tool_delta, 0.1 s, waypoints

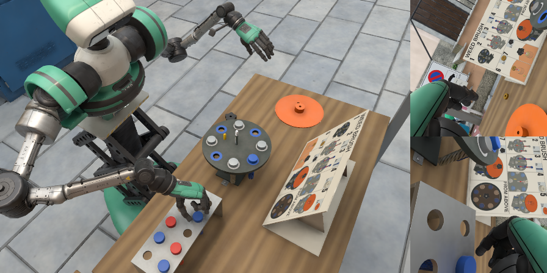R -67 821 407, 19 87 -46, 92 1 39, 24, tips 15 20 124, 15 75 126, 6 44 74, -10 40 66, -21 39 59. L 178 714 1046, 49 87 -9, -42 33 85, 96, tips 15 12 123, 21 -106 124, 4 -106 125, -13 -107 122, -28 -104 102. Base. Camera 966, -4 76 65, 100 5 0

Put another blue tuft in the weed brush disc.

R505500509500500500501t500500500i500500499m500500500r500501499l500500500 L500499500 B500500500
